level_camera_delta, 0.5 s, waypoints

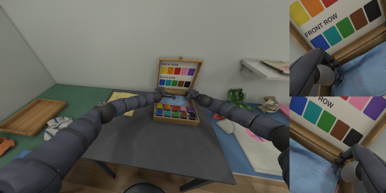R 331 532 582, -11 90 43, 8 -42 90, 0, tips 17 47 121, 23 53 125, 9 55 125, -10 44 56, -22 42 51. L 148 529 601, 24 90 37, -18 42 -89, 0, tips 18 -48 121, 19 -60 127, 3 -46 121, -10 -43 56, -22 -42 51. Base. Head 5 42. Camera 1371, 0 67 74, 100 0 0

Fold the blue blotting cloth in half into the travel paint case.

R495480480494500501500t500508497i499493497m497492496r500500499l500500500 L495475475488500502500t502477487i501522491m502505497r500500501l500500500 B500500500 E500500
